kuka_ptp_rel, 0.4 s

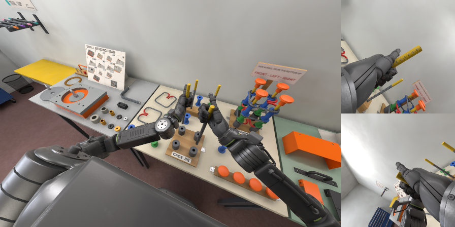R joints 31 40 -55 136 7 -14 140, 373 56 370, -20 95 23, 98 21 0, 0, tips 53 82 66, 19 36 58, 4 36 54, -10 34 48, -24 33 43. L joints 17 37 -46 125 131 42 -3, 513 69 304, 58 -78 23, -80 -60 0, 0, tips 53 -82 66, 18 -36 58, 4 -36 54, -10 -33 47, -24 -34 44. Torso joints 798. Base. Camera 124 31 643, 58 25 -78, 40 -92 0

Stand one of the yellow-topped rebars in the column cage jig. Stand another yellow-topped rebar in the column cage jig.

R: PTP_REL {A1 -0.10, A2 0.05, A3 0.03, A4 0.07, A5 -0.02, A6 0.02, A7 -0.03}
R: SET_middle({middle_x -0.1, middle_y -1.1, middle_z -1.1})
R: SET_ring({ring_x 0.3, ring_y -0.7, ring_z -1.3})
R: SET_little({little_x 0.5, little_y -0.6, little_z -1.3})
L: SET_ring({ring_x 0.3, ring_y 0.7, ring_z -1.3})
